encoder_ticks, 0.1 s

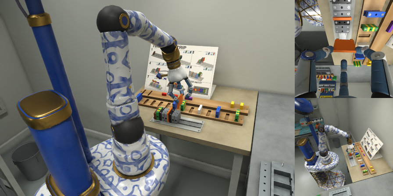R joints -71 10 -58 119 -7 54 28, 421 50 153, 9 -23 -97, 98 -16 13, 48, tips 0 -38 147, 32 22 147, -17 10 143. Torso joints 480. Base. Camera -259 -495 675, 56 65 -51, 72 -68 -9
1239,2164,1388,3403,1968,2662,2365,48,0,-38,147,32,22,147,-17,10,143,480,0,0,2048

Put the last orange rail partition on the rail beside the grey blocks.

1293,2226,1413,3457,2026,2561,2313,33,0,-24,143,22,4,142,-17,10,143,480,0,0,2048
